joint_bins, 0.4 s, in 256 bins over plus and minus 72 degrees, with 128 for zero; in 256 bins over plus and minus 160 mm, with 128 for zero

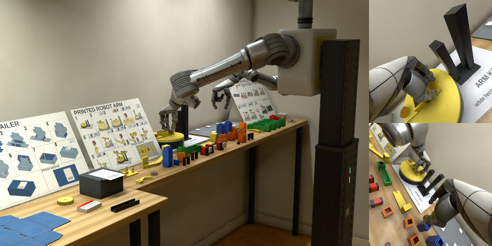R joints 38 42 -54 133 28 -85 53, 528 -85 192, 0 0 -100, 89 45 0, 20, tips 14 25 134, 17 76 135, 7 47 80, -11 43 71. L joints 56 44 -79 96 30 -54 71, 700 129 87, 0 -1 -100, -98 21 0, 24, tips 15 -31 134, 26 -70 135, 7 -72 135, -11 -46 60. Torso joints 813. Base. Camera -759 2057 604, 57 -80 -20, -82 -58 0

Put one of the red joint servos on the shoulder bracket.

128 128 128 128 128 128 128 49 128 128 128 128 128 128 128 128 128 128 128 128 125 111 137 121 122 80 175 50 128 125 128 127 130 128 127 129 128 128 130 137 128 128 128 128
